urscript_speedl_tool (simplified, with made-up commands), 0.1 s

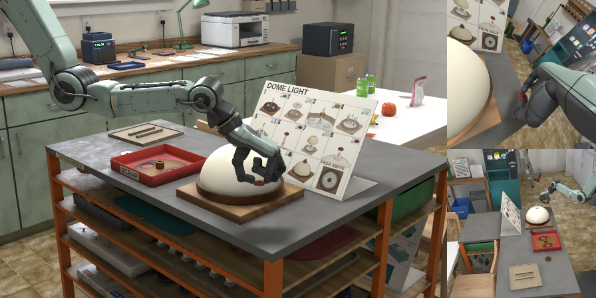R 84 495 1212, 1 100 0, 100 -1 -7, 10, tips 23 36 129, 24 76 130, 8 54 76, -14 51 68. Base. Camera 606, 0 31 95, 100 1 0

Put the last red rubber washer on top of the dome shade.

speedl(in_tool([0.198, -0.057, -0.119, 0.03, 0.08, -0.14]), a=5)
rq_move(255)
set_thumb([0.000, 0.000, 0.000])
set_index([0.000, 0.000, 0.000])
set_middle([0.000, 0.000, 0.000])
set_ring([0.000, 0.000, 0.000])
set_base([0.000, 0.000, 0.00])
